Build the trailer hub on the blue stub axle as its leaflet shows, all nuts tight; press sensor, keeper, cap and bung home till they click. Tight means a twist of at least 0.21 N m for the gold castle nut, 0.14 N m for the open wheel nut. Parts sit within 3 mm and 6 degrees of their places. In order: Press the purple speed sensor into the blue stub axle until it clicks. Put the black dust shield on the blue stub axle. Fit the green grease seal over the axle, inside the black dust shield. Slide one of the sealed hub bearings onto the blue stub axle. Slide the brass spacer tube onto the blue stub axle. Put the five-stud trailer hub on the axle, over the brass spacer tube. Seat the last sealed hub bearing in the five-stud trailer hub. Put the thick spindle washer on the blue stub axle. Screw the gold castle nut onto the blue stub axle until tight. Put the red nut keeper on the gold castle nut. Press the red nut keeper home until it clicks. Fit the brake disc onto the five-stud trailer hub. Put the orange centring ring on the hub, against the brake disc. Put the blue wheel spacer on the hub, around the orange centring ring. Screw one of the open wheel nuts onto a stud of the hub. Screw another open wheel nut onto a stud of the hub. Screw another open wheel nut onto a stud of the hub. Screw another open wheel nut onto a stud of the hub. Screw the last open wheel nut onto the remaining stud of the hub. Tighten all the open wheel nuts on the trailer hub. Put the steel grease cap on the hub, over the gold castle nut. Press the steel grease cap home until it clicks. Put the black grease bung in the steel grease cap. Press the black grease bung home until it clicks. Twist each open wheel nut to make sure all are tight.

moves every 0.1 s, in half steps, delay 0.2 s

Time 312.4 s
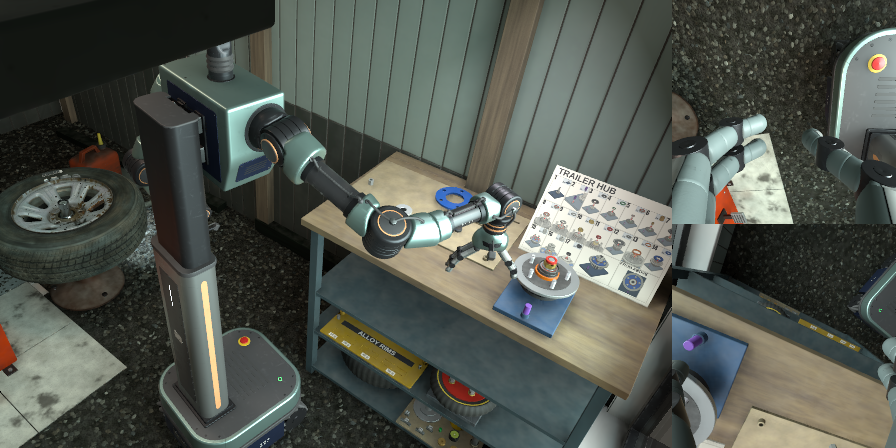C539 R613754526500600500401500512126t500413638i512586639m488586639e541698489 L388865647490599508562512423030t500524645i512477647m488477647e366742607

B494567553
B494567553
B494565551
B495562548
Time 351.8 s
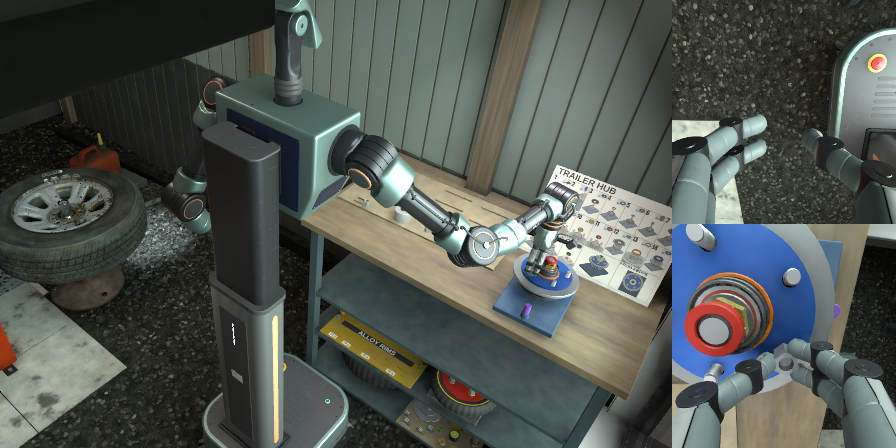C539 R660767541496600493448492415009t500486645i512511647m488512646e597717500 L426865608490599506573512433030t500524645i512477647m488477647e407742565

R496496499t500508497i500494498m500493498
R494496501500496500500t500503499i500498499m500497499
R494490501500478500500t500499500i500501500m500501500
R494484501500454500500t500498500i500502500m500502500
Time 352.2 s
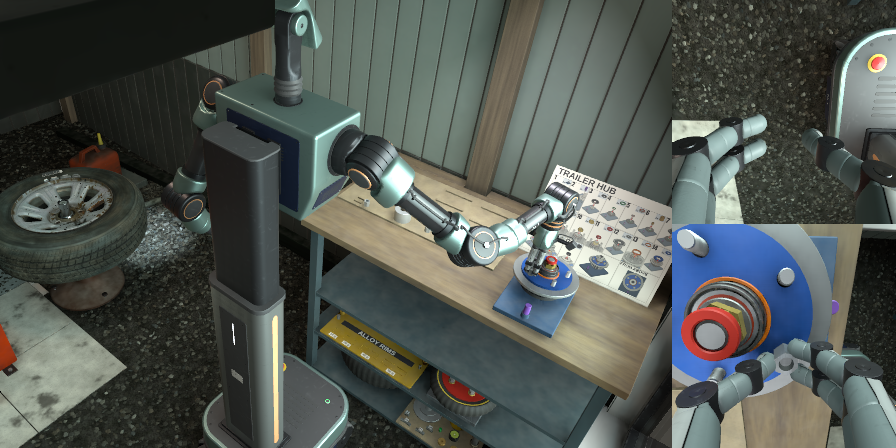C539 R660767541495600493446492416009t500486645i512511647m488512646e597717500 L426865608489599506573512433030t500524645i512477647m488477647e407742565

R494484501500424500500t500497500i500503500m500503500
R494488501500402500500t500496500i500503500m500504500
R494494501500390500500
R496498499502388500500t500499500i500505500m500503500
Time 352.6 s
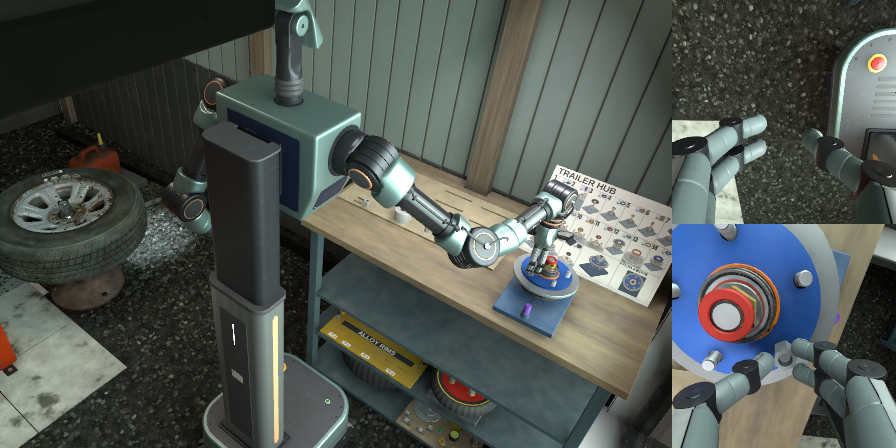C539 R659765541498600492474492404015t500483645i512514647m488515646e597717499 L426865608489599506573512433030t500524645i512477647m488477647e407742565

R495498497502390500500t500499500i500504499
R495498495500392500500
R495496497500388500500m500501500
R495496497500390500500
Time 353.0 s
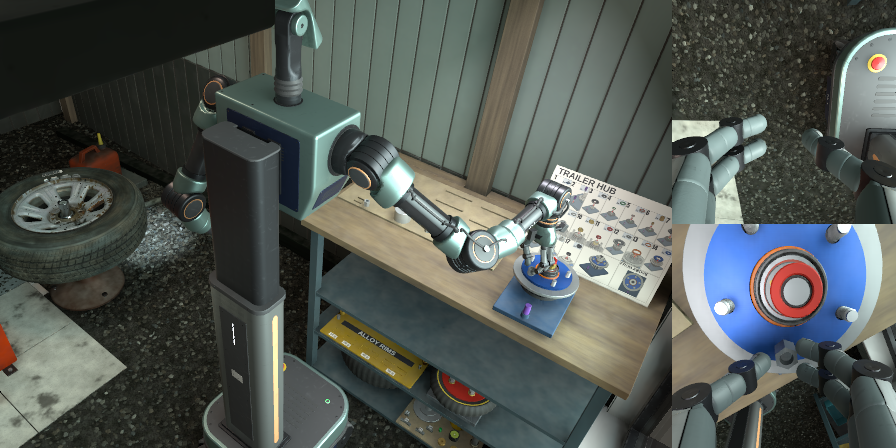C539 R659765541504600493550492414021t500480645i512519647m488518647e596717495 L426865608489599506573512433030t500524645i512477647m488477647e407742565

R495498497500390500500
R497498497500390500500
R497498497502390500500
R500498498502390500500
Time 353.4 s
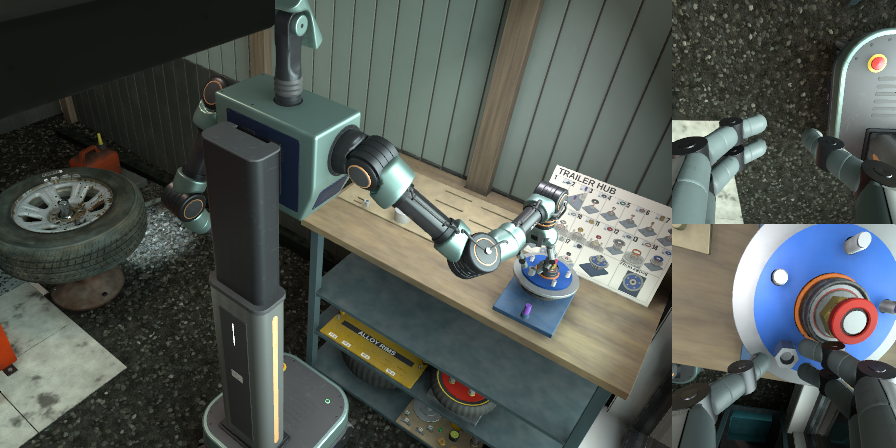C539 R658765540508600498597492476023t500479645i512520646m488519647e595715489 L426865608489599506573512433030t500524645i512477647m488477647e407742565

R499498496500388500500
R501496496500390500500
R502496498500390500500
R502498498500390500500
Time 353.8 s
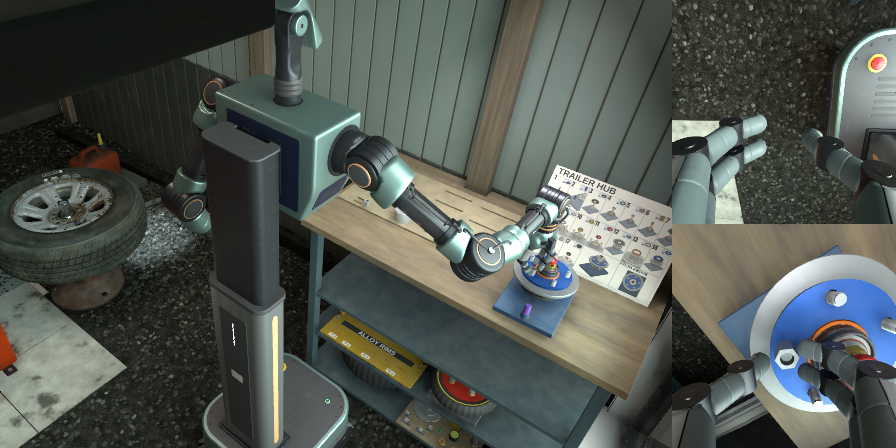C539 R658765540507600504584492553023t500479645i512520646m488519646e595711484 L426865608489599506573512433030t500524645i512477647m488477647e407742565

R500498500500392500500
R500498500500388500500
R502498500500388500500
R500498500500398500500
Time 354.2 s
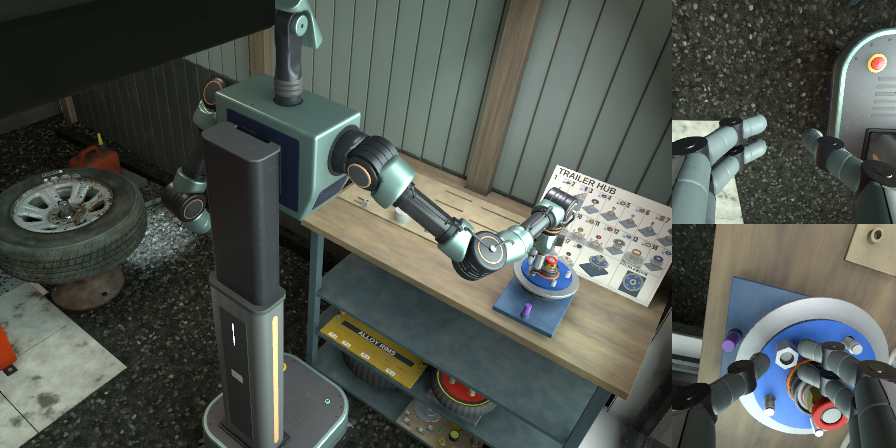C539 R659765539502600508522492597023t500479645i512520646m488519646e596711485 L426865608489599506573512433030t500524645i512477647m488477647e407742565

R500496502500434498500
R498496500500474498500
hold
hold
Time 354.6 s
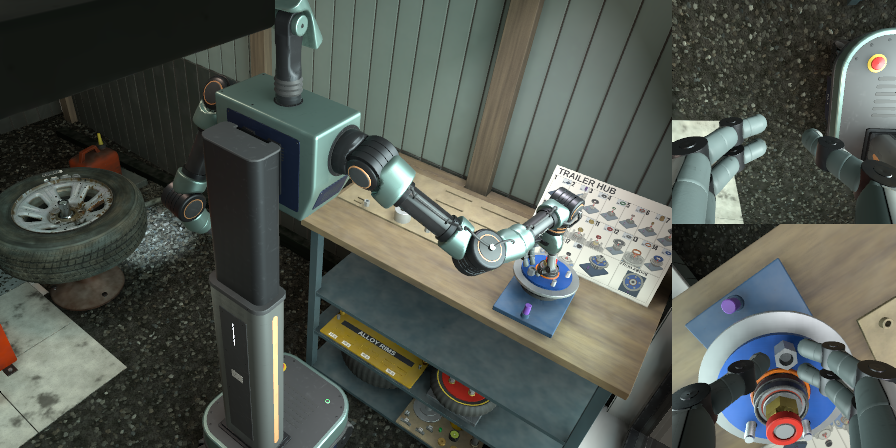C539 R660765540496600507456492590023t500479645i512520646m488519646e597712489 L426865608489599506573512433030t500524645i512477647m488477647e407742565

R498506498500496500500t500504500i500497500m500496500
R498514498500494500500i500496500
R496512499500496500500t500504500i500496500m500495500
Rt500504500i500496500m500501500
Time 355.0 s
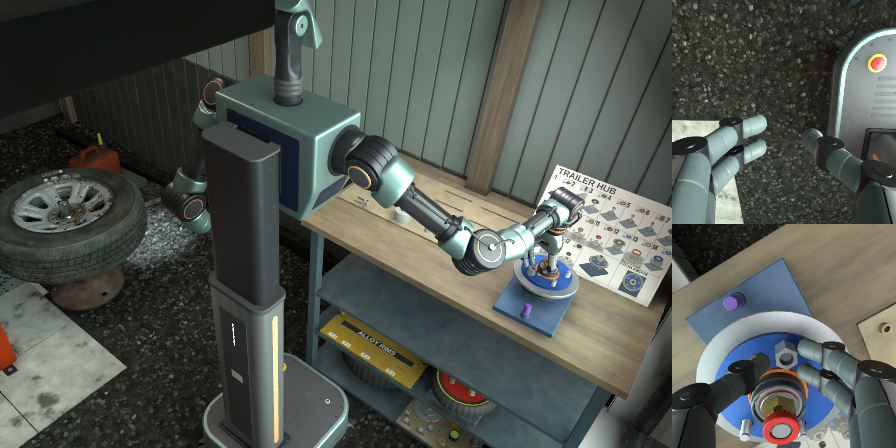C539 R660766539496600507453492588022t500480645i512519646m488518646e597712490 L426865608489599506573512433030t500524645i512477647m488477647e407742565

R498498498500506500500t500504500i500496500m500501500
R498496498500520500500t500504500i500496500
R496496499500554498500t500499500i500496500
R495496497500588498500i500495500
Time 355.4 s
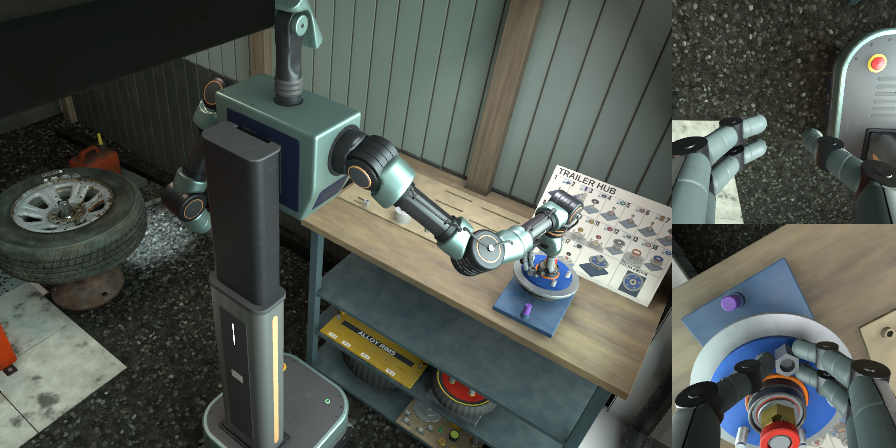C539 R659768539496600507453492588014t500485645i512515646m488517647e597713490 L426865608489599506573512433030t500524645i512477647m488477647e407742565

R493498497500606500500i500494500
R496498499500608500500i500494500
R498498498500612500500i500493499
R500500498500610500500t500501500i500497499m500498500
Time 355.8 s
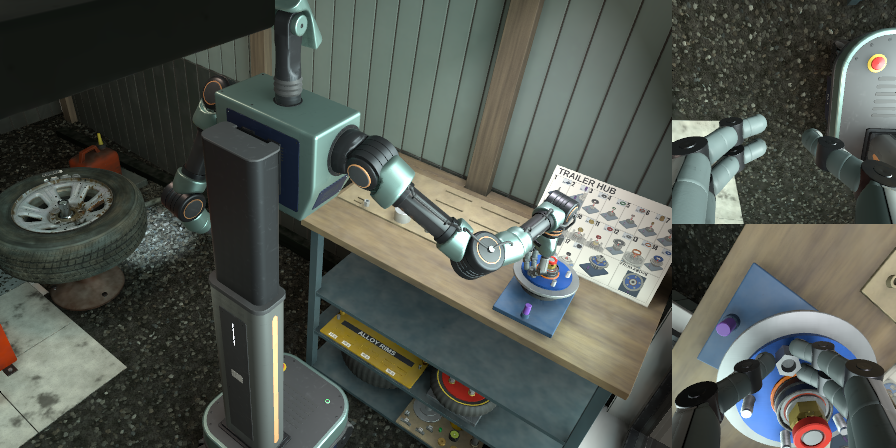C539 R659767539500600508504492600014t500484646i512512647m488518647e596712486 L426865608490599506573512433030t500524645i512477647m488477647e407742565

R500500498500612500500t500505498i500495497m500495498
R500498498500614500500t500509496i500494496m500492497
R500498498498614500500t500510496i500493497m500490497
R501500496498618500500t500508497
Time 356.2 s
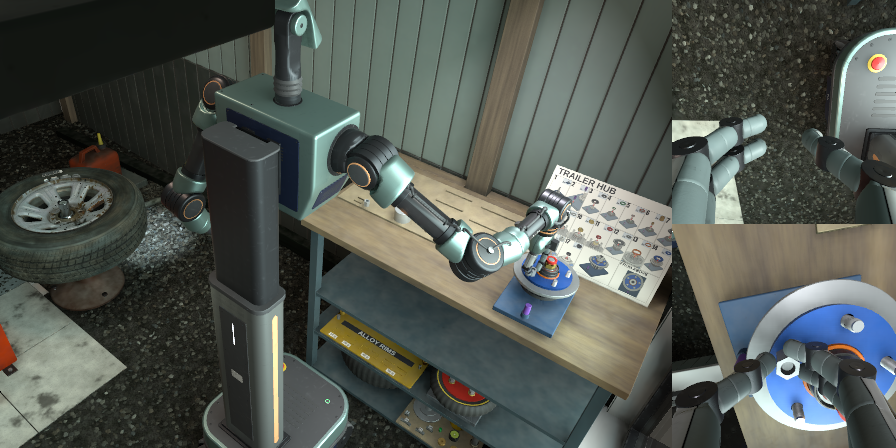C539 R658767540506600506575492566011t500485645i512507647m488518647e595712484 L426865608490599506573512433030t500524645i512477647m488477647e407742565

R500498498500616500500m500488496
R497498497500618500500
R497498497498616502500
R495498497498618502500
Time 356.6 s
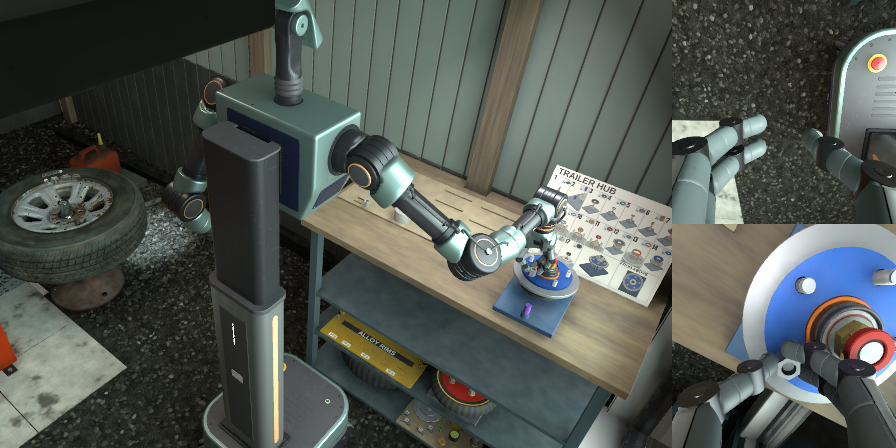C539 R659767541508600500599492490007t500488644i512506646m488518647e595715488 L426865608489599506573512433030t500524645i512477647m488477647e407742565

R493498497498618500500
R493498497498616500500
R493498497500616502500
R491498498500616502500
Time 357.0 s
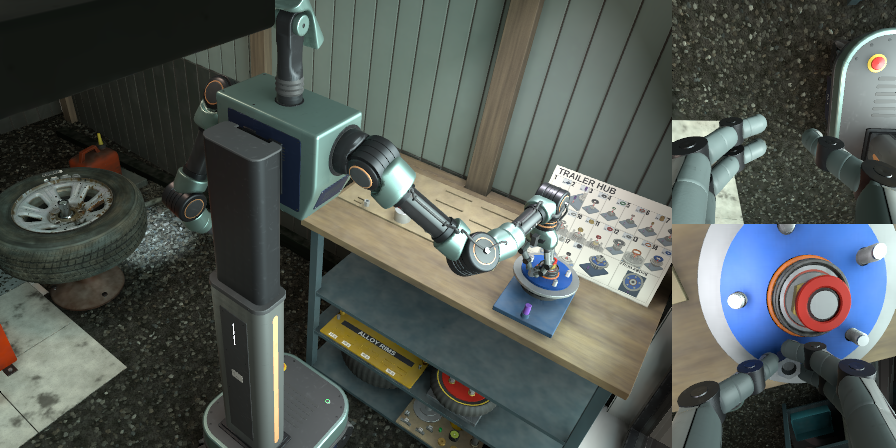C539 R660767541505600494559492420007t500488644i512506646m488518647e595717494 L426865608489599506573512433030t500524645i512477647m488477647e407742565

R491498498498618502500
R492500500498616502500
R490498502500584502500
R488498503500536500500
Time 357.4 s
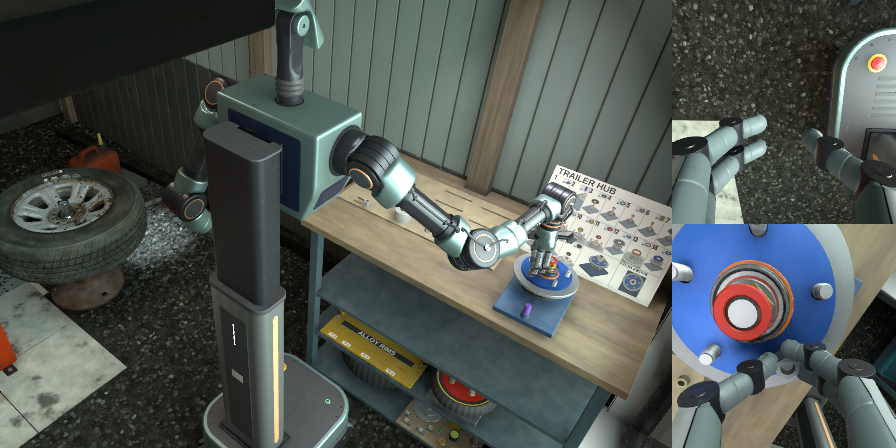C539 R661767540499600492480492402007t500487644i512505646m488518647e596717499 L426865608489599506573512433030t500524645i512477647m488477647e407742565

hold
R490498502500500502500
hold
hold
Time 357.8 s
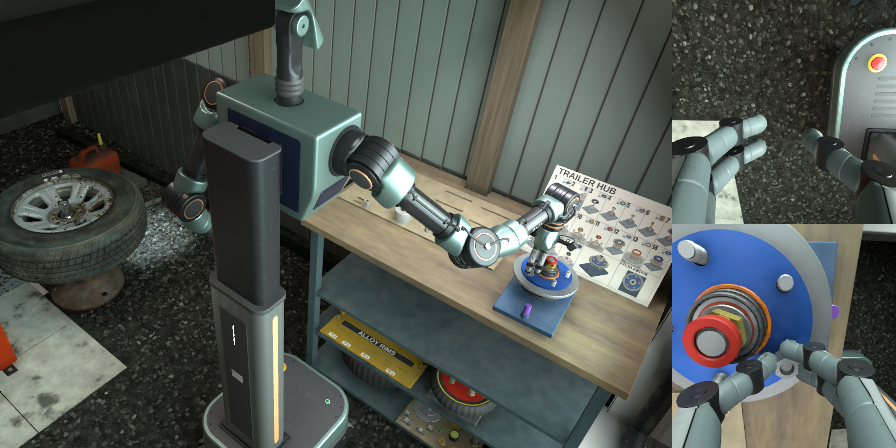C539 R661767540497600493446492416007t500486645i512505645m488517647e597717499 L426865608489599506573512433030t500524645i512477647m488477647e407742565

R489498504i500497499m500491497
R487496505500494502500t500504499i500499500m500496499
R485490505500476502500t500499500i500501500m500501500
R486484503500452502500t500498500i500502500m500502500
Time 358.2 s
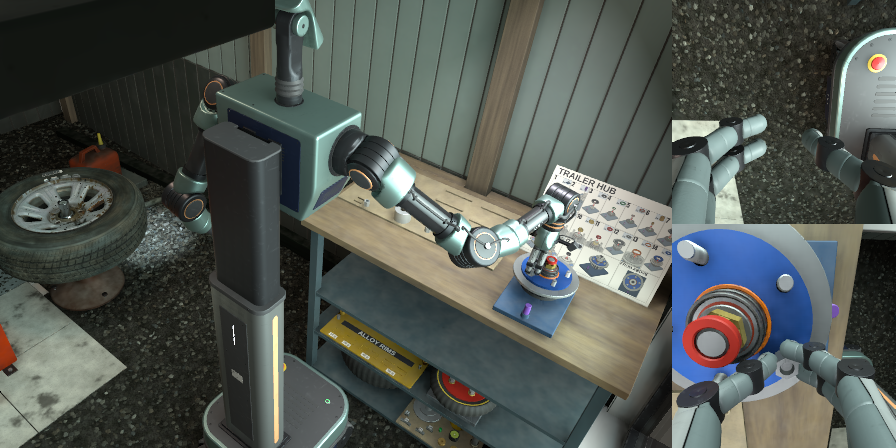C539 R661767540496600493446492416008t500486645i512505646m488517647e597717500 L426865608489599506573512433030t500524645i512477647m488477647e407742565

R487484505500424500500t500498499i500502499m500504500
R491488504500400500500t500498499i500502499m500505500
R492496502500390500500t500496500i500508499m500503500
R496500501500390500500t500497501i500510500m500499500
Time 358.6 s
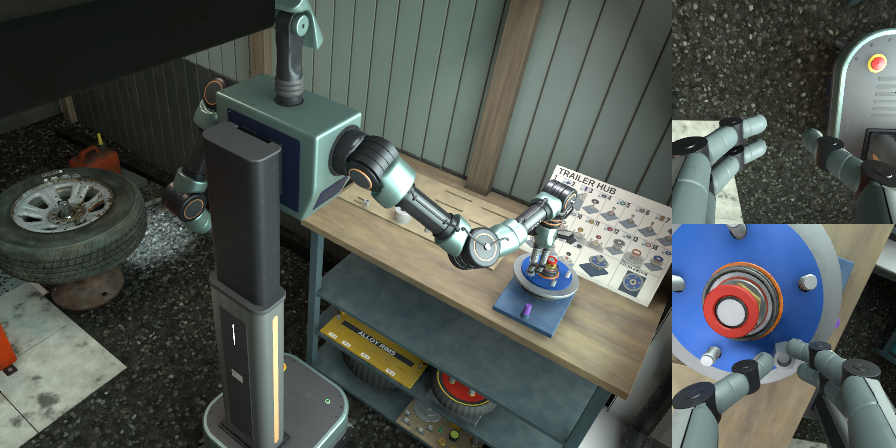C539 R659765541499600492483492402015t500483645i512511647m488519647e597717498 L426865608490599506573512433030t500524645i512477647m488477647e407742565

R496500499500388500500i500510500
R495498497500392500500i500505500
R495496495500390500500i500501500
R495496495500390500500
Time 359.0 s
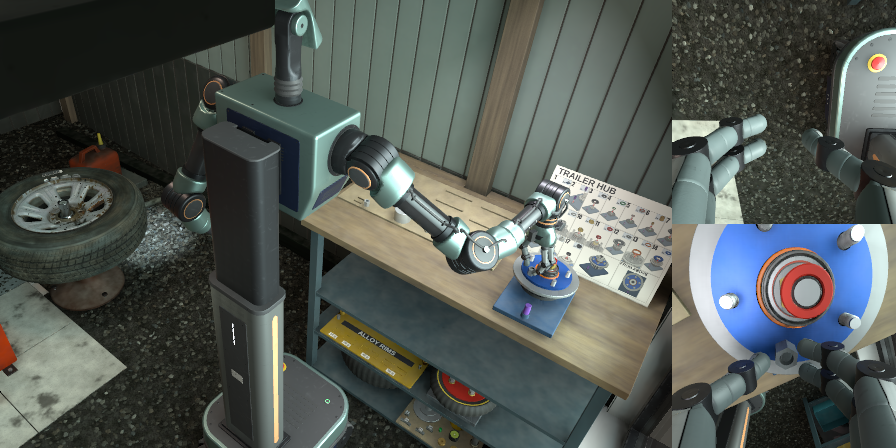C539 R659766541505600493559492420023t500480646i512520646m488520647e595717495 L426865608489599506573512433030t500524645i512477647m488477647e407742565

R495496497500392500500
R497498497500392502500
R497498497500388502500
R499498496502390500500i500500501
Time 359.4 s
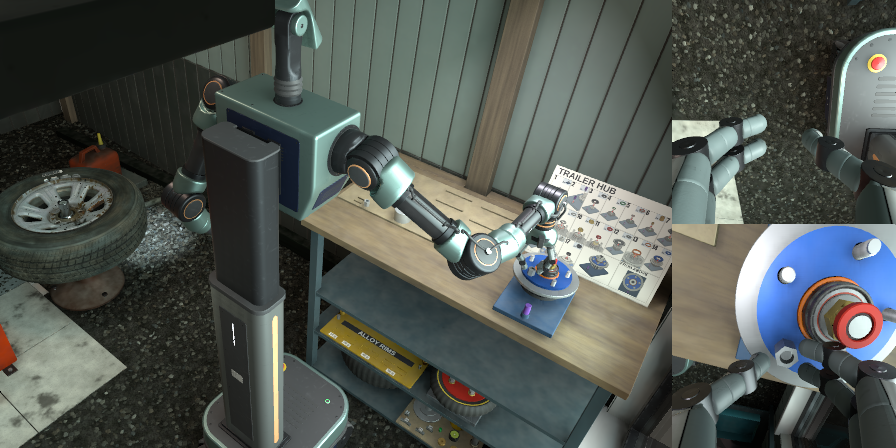C539 R658765540508600498599492486023t500480646i512520646m488519647e595715488 L426865608490599506573512433030t500524645i512477647m488477647e407742565

R499498496500388500500
R501496496500390500500
R502496498500390500500
R502496498500390500500
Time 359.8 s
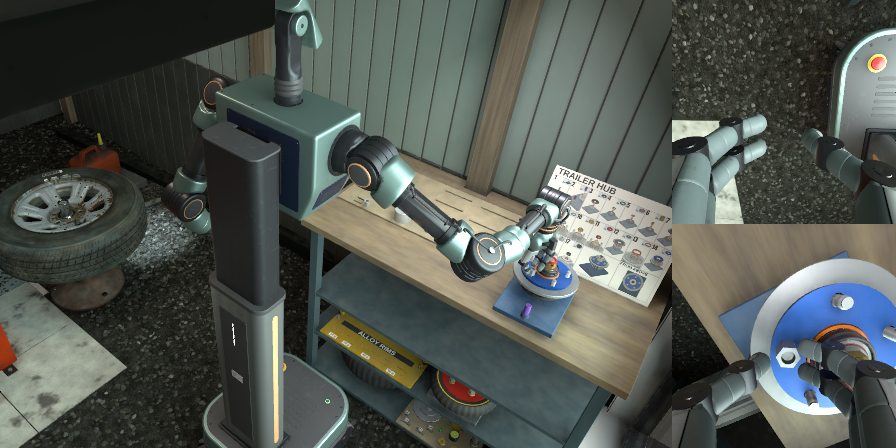C539 R658766539506600505579492561023t500480646i512520647m488519647e595711484 L426865608489599506573512433030t500524645i512477647m488477647e407742565

R500498500500390500500
R500498500500388500500
R502498500500386500500
R502498500500394500500
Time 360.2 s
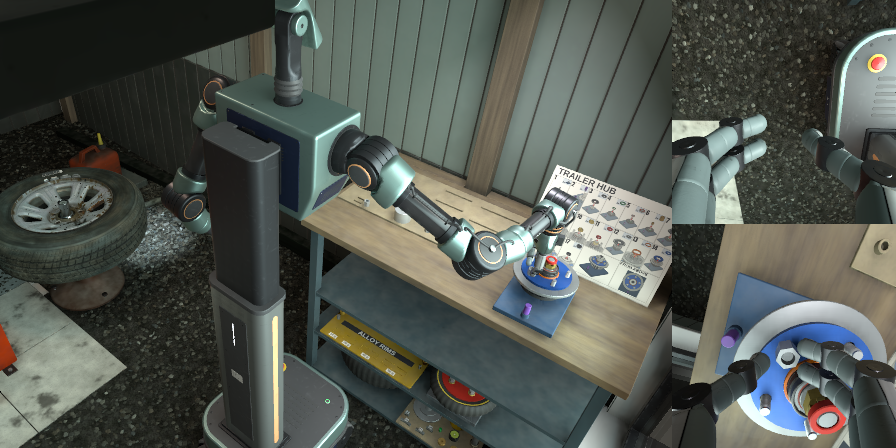C539 R659765539501600508513492599023t500480646i512520647m488519647e596711485 L426865608489599506573512433030t500524645i512477647m488477647e407742565

R500498502500434500500
R498498500500474500500
hold
R496496499
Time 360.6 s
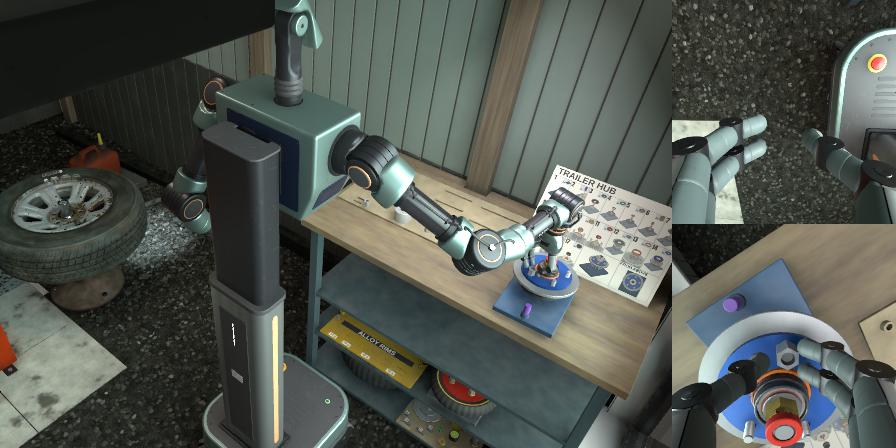C539 R660765539496600507455492589023t500480646i512520647m488519647e597712489 L426865608489599506573512433030t500524645i512477647m488477647e407742565

R496498499t500504500i500495500m500495500
R496506499500508498500t500505500i500494500
R498512498500514498500t500505500i500494500m500494500
R498510498500510500500t500505500i500494500m500499500
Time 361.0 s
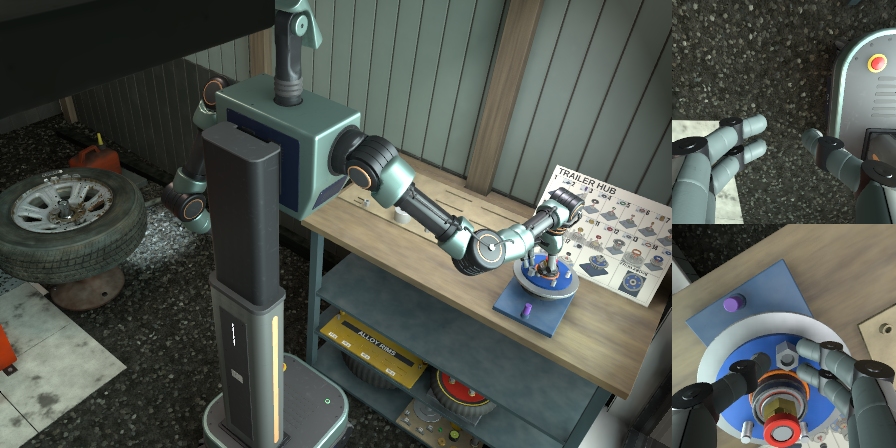C539 R659766539496600507455492589019t500481646i512517647m488517647e597712489 L426865608489599506573512433030t500524645i512477647m488477647e407742565

R498504498500506500500t500505500i500498499
R498498498500508500500t500501500i500498499m500497499
R498498498500518500500t500504498i500495498m500493498
R496498499500552500500t500507496i500492497m500490496
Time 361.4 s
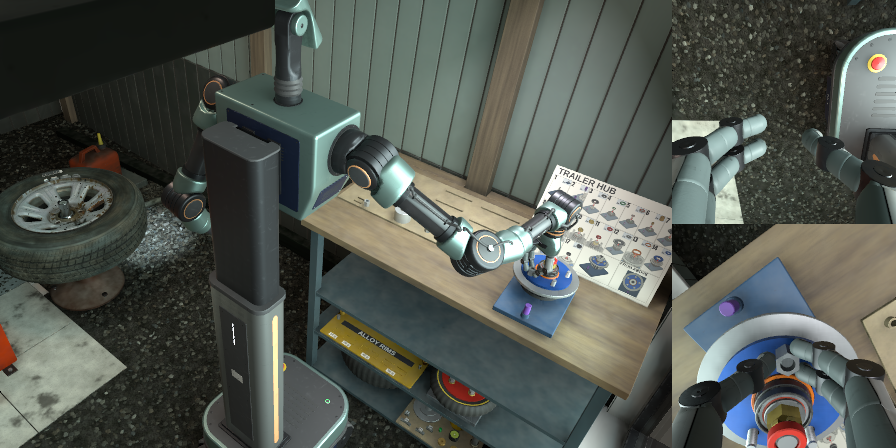C539 R659768539497600507461492592012t500486646i512514647m488517647e596713489 L426865608490599506573512433030t500524645i512477647m488477647e407742565

R495498497500586500500m500491497
R493498497500604500500t500508497m500491497
R493498497500608500500t500509496i500492497m500491497
R496496499500608500500t500510496i500491497m500490497
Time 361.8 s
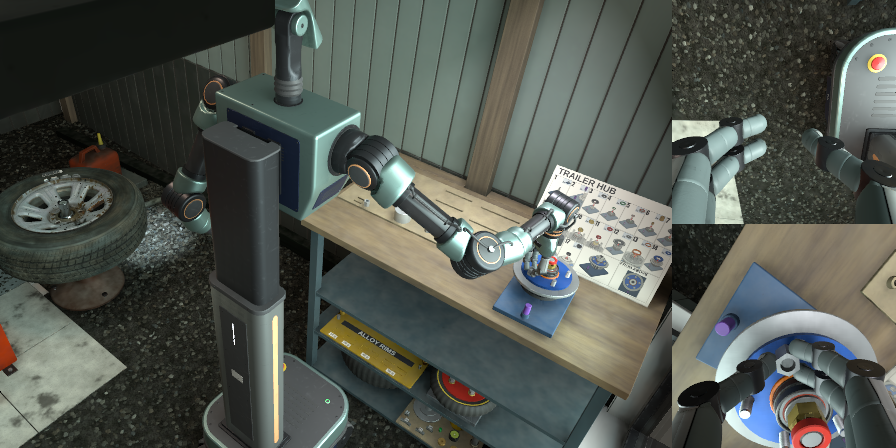C539 R659768539500600508504492600010t500487645i512512647m488515647e596712487 L426865608489599506573512433030t500524645i512477647m488477647e407742565

R496496499500610500500
R496498499500612500500
R496498499500616500500
R496498499498614500500
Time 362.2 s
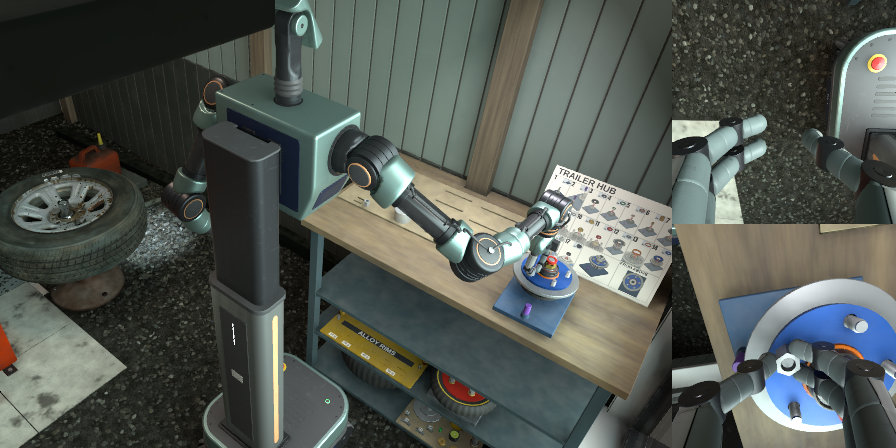C539 R658768540506600506573492567009t500487645i512512647m488514647e595712484 L426865608489599506573512433030t500524645i512477647m488477647e407742565

R498498500498612500500
R498498500498612500500
R498498500500614500500
R498498500500612500500
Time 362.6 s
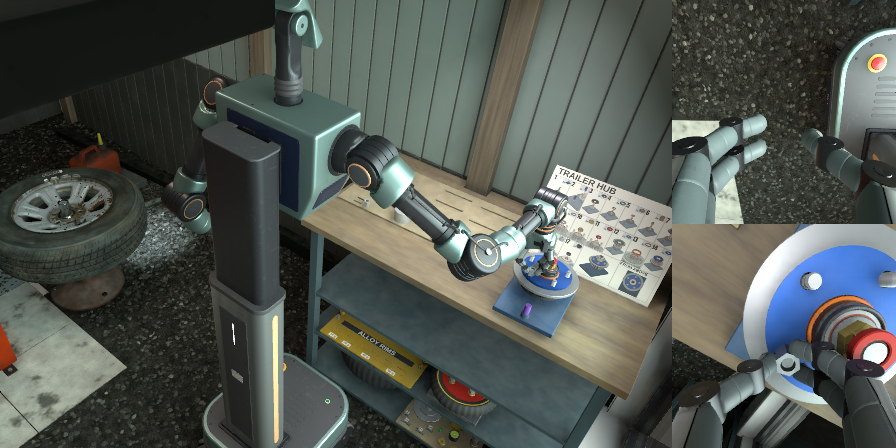C539 R658768540508600500599492492009t500487645i512512647m488514647e594714487 L426865608489599506573512433030t500524645i512477647m488477647e407742565

R498498498500614500500
R500498498498612500500
R500498498498614500500
R500498498498612500500
